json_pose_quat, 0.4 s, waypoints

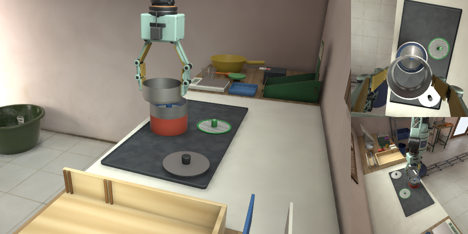R 647 -479 166, -2 1 -100, 0 -100 -1, 136. Base. Camera -283 -877 487, 86 33 -39, 36 -93 1
{"arm": {"position": [0.647, -0.479, 0.166], "rotation": [0.003, -1.000, 0.000, 0.009], "gripper": 0.136}, "base": [0.000, 0.000, 0.000]}

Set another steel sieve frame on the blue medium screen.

{"arm": {"position": [0.699, -0.480, 0.148], "rotation": [0.000, -1.000, -0.001, -0.002], "gripper": 0.120}}
